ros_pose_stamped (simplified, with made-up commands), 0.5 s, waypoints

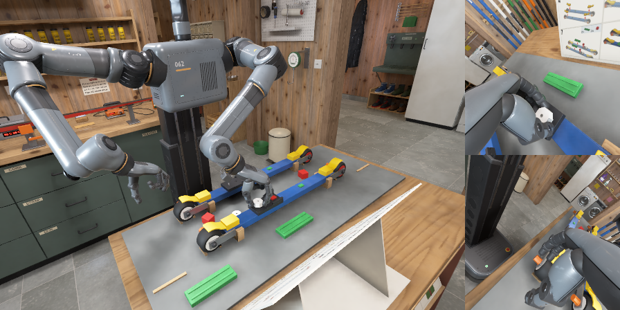R 314 -315 137, 1 2 -100, -20 98 1, 66, tips 17 5 124, 27 88 125, 6 88 125, -13 41 66. L 522 -53 90, 0 1 -100, -42 -91 -1, 22, tips 17 -27 123, 25 -66 125, 6 -67 125, -13 -40 65. Base. Camera 1001 -462 576, -74 50 -45, 59 81 -6
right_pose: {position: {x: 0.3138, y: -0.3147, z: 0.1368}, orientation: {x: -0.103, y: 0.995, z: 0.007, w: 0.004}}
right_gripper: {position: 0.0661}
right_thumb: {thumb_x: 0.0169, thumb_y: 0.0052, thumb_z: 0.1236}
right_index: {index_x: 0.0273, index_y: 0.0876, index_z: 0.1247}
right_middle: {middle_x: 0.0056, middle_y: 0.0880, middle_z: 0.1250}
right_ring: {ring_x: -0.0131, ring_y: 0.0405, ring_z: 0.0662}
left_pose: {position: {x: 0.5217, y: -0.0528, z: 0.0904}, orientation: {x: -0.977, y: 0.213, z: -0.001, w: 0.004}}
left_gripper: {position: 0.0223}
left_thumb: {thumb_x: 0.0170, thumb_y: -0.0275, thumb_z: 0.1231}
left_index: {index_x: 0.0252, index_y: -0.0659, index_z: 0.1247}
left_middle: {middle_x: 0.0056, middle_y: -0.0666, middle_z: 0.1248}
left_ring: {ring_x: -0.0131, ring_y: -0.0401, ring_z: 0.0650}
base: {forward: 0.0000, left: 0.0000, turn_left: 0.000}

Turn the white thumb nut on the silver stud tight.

right_pose: {position: {x: 0.3136, y: -0.3136, z: 0.1365}, orientation: {x: -0.103, y: 0.995, z: 0.007, w: 0.004}}
right_gripper: {position: 0.0662}
right_thumb: {thumb_x: 0.0168, thumb_y: 0.0057, thumb_z: 0.1237}
right_index: {index_x: 0.0270, index_y: 0.0875, index_z: 0.1247}
right_middle: {middle_x: 0.0056, middle_y: 0.0881, middle_z: 0.1249}
right_ring: {ring_x: -0.0133, ring_y: 0.0405, ring_z: 0.0663}
left_pose: {position: {x: 0.5211, y: -0.0535, z: 0.0903}, orientation: {x: -0.725, y: 0.689, z: 0.002, w: 0.002}}
left_gripper: {position: 0.0073}
left_thumb: {thumb_x: 0.0210, thumb_y: -0.0635, thumb_z: 0.1081}
left_index: {index_x: 0.0232, index_y: -0.0449, index_z: 0.1177}
left_middle: {middle_x: 0.0056, middle_y: -0.0466, middle_z: 0.1158}
left_ring: {ring_x: -0.0132, ring_y: -0.0401, ring_z: 0.0594}
base: {forward: 0.0001, left: 0.0000, turn_left: -0.001}
